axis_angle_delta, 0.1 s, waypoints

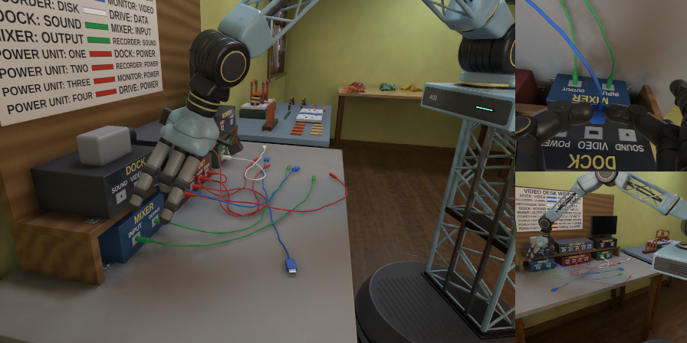R 945 257 151, 38 -8 -92, 24 97 2, 13, tips 0 -21 158, 30 95 176, 0 15 161, -30 95 176. Camera 847 884 421, -12 -93 -35, -99 12 2

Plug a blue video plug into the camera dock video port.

position: 0.5 -0.2 -0.1; rotation: -0.45 -0.87 -0.21 0.3; gripper: 0.0; thumb: 0.0 1.7 -1.0; index: 0.0 -0.2 0.1; middle: 0.0 -2.7 -1.8; ring: 0.0 -0.2 0.1
